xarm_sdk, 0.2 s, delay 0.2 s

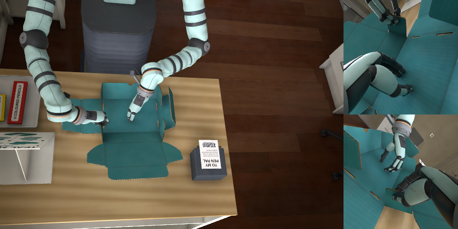R 584 -70 68, -1 21 -98, -2 98 21, 0, tips 13 33 104, 16 42 104, 7 43 105. L 519 55 16, 3 -2 -100, -89 45 -3, 28, tips 13 -19 104, 18 -59 105, 3 -60 106. Base. Camera 1066 -64 1221, -40 21 -89, 7 98 19
right.set_servo_cartesian([583.7, -70.4, 67.8, 167.9, -0.1, -178.6])
right.set_gripper_position(0)
right.move_thumb(12.6, 32.6, 103.5)
right.move_index(16.5, 41.7, 103.8)
right.move_middle(7.3, 43.1, 104.9)
left.set_servo_cartesian([518.8, 55.0, 15.7, -178.2, -0.3, -117.0])
left.set_gripper_position(296)
left.move_thumb(12.7, -19.0, 104.4)
left.move_index(17.6, -59.2, 105.2)
left.move_middle(3.2, -60.0, 105.5)
base.move(0.0, 0.0, 0.0)

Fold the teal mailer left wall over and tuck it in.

right.set_servo_cartesian([575.6, -68.7, 66.0, 167.8, 1.5, -178.7])
right.move_thumb(15.8, 57.6, 90.9)
right.move_index(16.7, 28.4, 96.7)
right.move_middle(3.9, 32.3, 99.0)
left.set_servo_cartesian([518.8, 56.0, 9.0, -177.8, -0.1, -116.9])
left.set_gripper_position(311)
left.move_thumb(11.9, -17.6, 105.4)
left.move_index(17.6, -60.0, 105.6)
left.move_middle(3.3, -60.1, 105.5)
base.move(0.0, -0.1, 0.0)
